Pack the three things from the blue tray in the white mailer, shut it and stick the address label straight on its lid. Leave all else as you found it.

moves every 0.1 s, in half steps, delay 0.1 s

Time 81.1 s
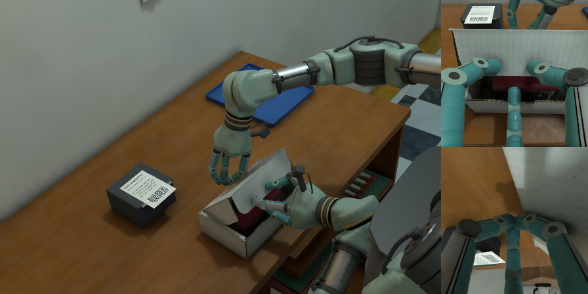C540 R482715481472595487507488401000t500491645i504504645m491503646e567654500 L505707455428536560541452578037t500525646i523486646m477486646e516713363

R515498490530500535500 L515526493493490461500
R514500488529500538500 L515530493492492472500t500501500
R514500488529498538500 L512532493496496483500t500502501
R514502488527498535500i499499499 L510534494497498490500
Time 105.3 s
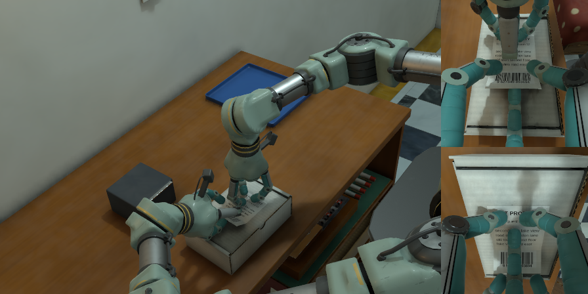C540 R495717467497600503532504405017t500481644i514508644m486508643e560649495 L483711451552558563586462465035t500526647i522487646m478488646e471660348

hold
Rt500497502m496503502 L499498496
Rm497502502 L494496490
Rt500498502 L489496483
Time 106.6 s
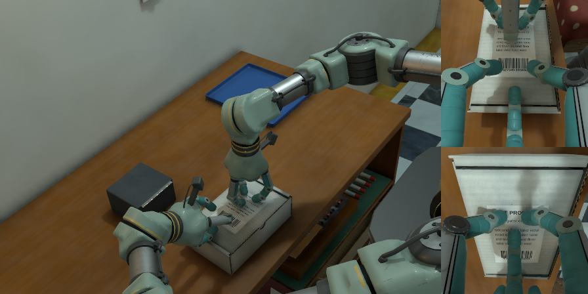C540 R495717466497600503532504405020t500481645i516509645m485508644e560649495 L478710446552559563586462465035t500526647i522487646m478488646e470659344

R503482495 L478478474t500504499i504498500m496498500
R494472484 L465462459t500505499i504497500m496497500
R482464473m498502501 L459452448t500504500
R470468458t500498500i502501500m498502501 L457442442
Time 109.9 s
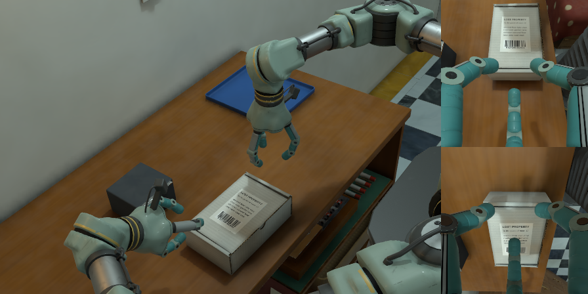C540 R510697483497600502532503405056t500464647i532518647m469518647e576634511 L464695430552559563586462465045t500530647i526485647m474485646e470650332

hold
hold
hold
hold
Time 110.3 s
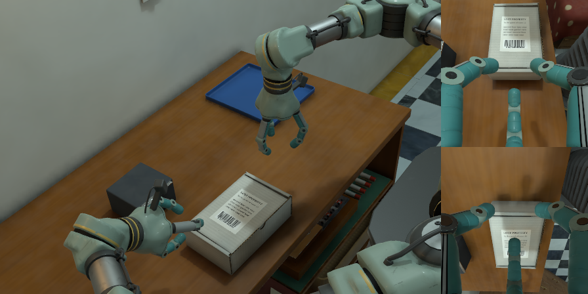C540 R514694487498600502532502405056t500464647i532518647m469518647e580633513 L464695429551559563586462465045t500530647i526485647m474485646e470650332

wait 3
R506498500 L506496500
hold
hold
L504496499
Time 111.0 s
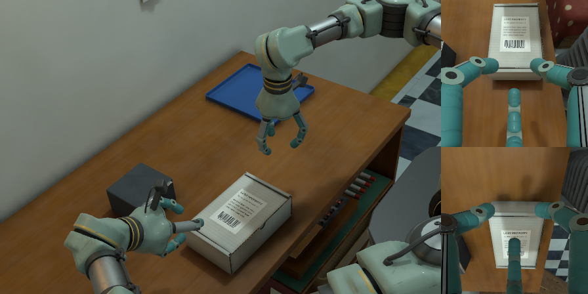C540 R514694487498600502532502405056t500464647i532518647m469518647e580633513 L464695430552559563586462465045t500530647i526485647m474485646e470650332

hold
hold
L511530509
L518564519
L526596528
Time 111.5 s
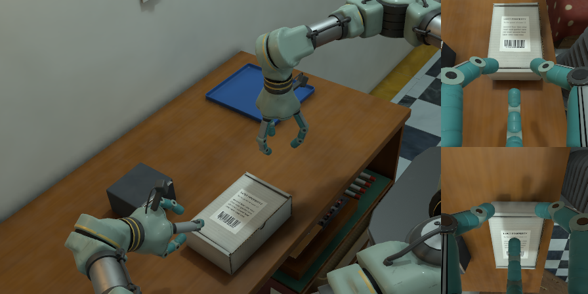C540 R514694487498600502532502405056t500464647i532518647m469518647e581633513 L464697430551559563586462465045t500530647i526485647m474485646e470650332

L527608532
L531598534
L534580537
L536550537e505528537
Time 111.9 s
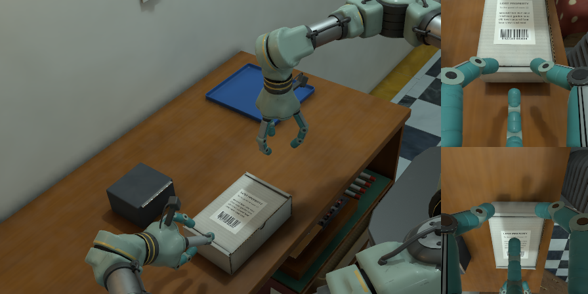C540 R514694487498600502532502405056t500464647i532518647m469518647e581633513 L468713435552558563585462465045t500530647i526485647m474485646e471659337

L536524537
L535508536
L535500536
L534498534
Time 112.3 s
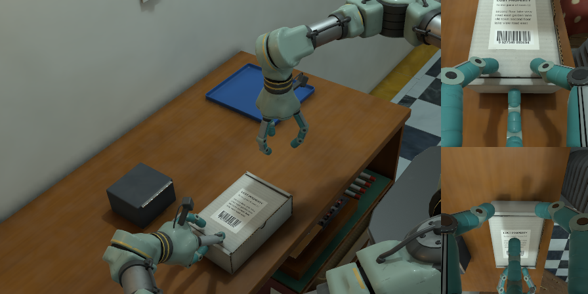C540 R514694487498600502532502405056t500464647i532518647m469518647e581633513 L473718441552559563586462465045t500530647i526485647m474485646e472662342

L529496528
L505492503m499500501
L481484474
L460464453
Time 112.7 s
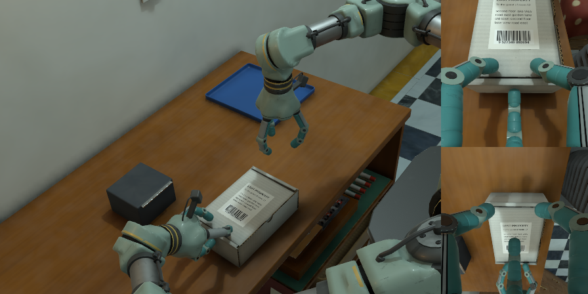C540 R514694487498600502532502405056t500464647i532518647m469518647e581633513 L476717444552559562586462465045t500530647i526485647m473484647e472663344

R502496499 L452444443
L454420445m501500500
L460402450
L466394456
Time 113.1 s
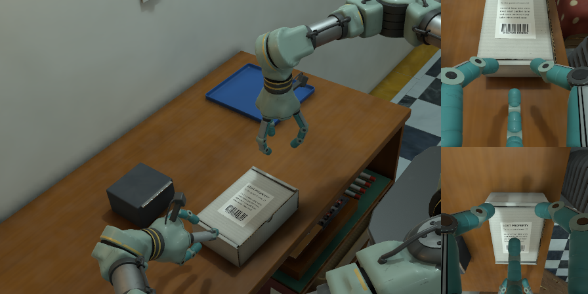C540 R514694487498600502532502405056t500464647i532518647m469518647e581633513 L469709436551559563586462465045t500530647i526485647m473484647e471659338

L471398462
L480424473
hold
hold
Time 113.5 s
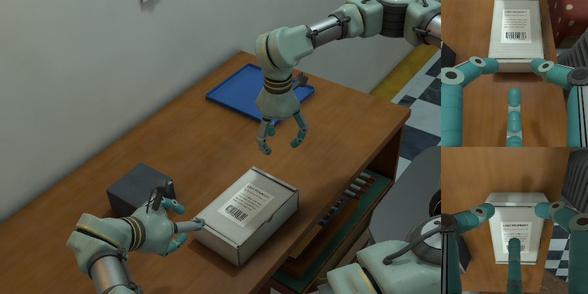C540 R514694487498600502532502405056t500464647i532518647m469518647e581633513 L464695430551559563586463465045t500530647i526485647m474484647e470651333

hold
hold
hold
hold
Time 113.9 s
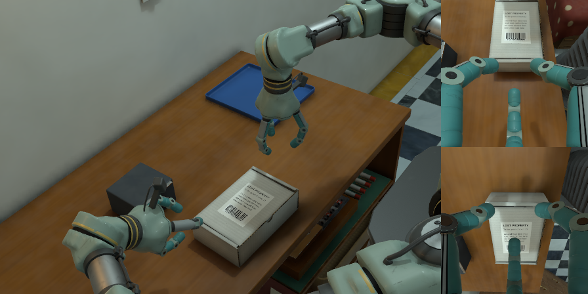C540 R514694487498600502532502405056t500464647i532518647m469518647e580633513 L464694430551559563586462465045t500530647i526485647m474484647e470650332

hold
hold
hold
hold
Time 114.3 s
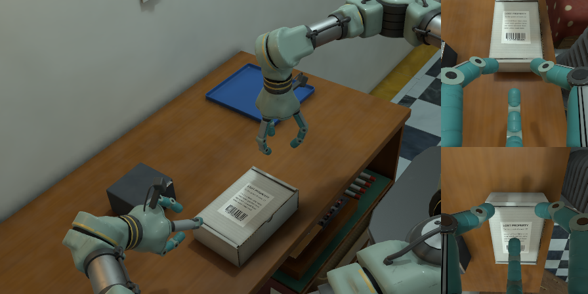C540 R514694487498600502532502405056t500464647i532518647m469518647e580633513 L464694430551559563586462465045t500530647i526485647m474484647e470650332

hold
hold
hold
hold
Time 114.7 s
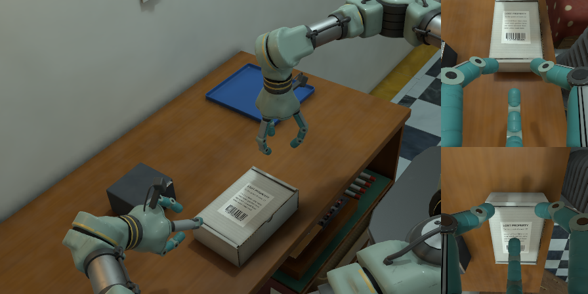C540 R514694487498600502532502405056t500464647i532518647m469518647e580633513 L464694430551559563586462465045t500530647i526485647m474484647e470650332

done
